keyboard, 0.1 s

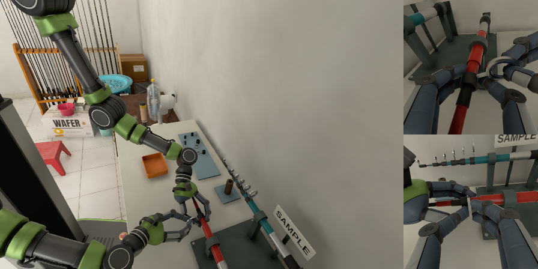R 7 640 350, 89 24 38, 39 0 -92, 0, tips 0 -9 144, 12 7 146, -12 7 146. L 60 666 376, 57 37 -73, -82 22 -53, 14, tips 0 16 146, 12 -16 147, -12 -15 147. Base. Camera 747, 5 61 79, 100 -9 0

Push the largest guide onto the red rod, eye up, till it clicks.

L> w1 x1 thumb 0 3 1
